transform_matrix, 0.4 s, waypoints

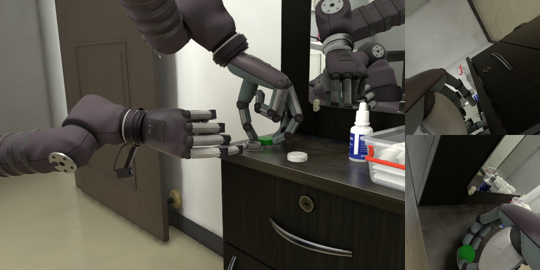R 694 -414 641, 2 0 -100, 38 -92 1, 23, tips 15 23 139, 24 60 140, 6 61 140, -9 36 58, -23 35 52. L 636 -379 638, 81 -58 -12, 58 81 0, 30, tips 15 -9 140, 15 -74 140, 7 -35 80, -9 -32 70, -22 -32 62. Camera 92 -680 789, 81 54 -21, 55 -84 -4
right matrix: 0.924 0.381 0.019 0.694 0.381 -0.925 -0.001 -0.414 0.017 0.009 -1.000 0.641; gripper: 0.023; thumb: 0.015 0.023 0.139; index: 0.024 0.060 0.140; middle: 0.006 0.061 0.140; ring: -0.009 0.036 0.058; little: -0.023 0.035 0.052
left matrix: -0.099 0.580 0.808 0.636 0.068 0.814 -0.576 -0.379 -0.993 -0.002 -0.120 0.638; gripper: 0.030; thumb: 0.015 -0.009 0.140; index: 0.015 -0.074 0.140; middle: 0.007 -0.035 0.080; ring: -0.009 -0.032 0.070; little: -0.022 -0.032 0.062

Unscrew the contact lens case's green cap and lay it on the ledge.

right matrix: 0.768 0.640 0.019 0.695 0.640 -0.768 0.014 -0.406 0.024 0.001 -1.000 0.641; gripper: 0.008; thumb: 0.016 0.037 0.136; index: 0.023 0.053 0.138; middle: 0.005 0.054 0.137; ring: -0.009 0.037 0.058
left matrix: -0.104 0.568 0.817 0.636 0.070 0.823 -0.564 -0.379 -0.992 -0.001 -0.125 0.638; index: 0.015 -0.074 0.141; middle: 0.007 -0.035 0.079; ring: -0.009 -0.033 0.069
